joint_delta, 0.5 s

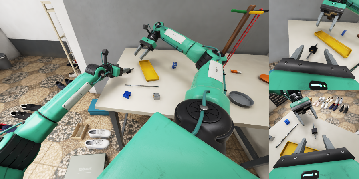R joints 78 84 -66 74 -44 94 -79, 530 -574 101, 19 75 -63, 97 -24 1, 60. L joints 73 -17 -74 67 -110 33 -4, 547 -437 61, 14 -93 -35, -99 -14 -1, 75. Torso joints 408. Camera 110 -66 403, 49 -54 -69, -74 -67 0

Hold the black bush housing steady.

R494502498508503490499476 L492484505461562495420480
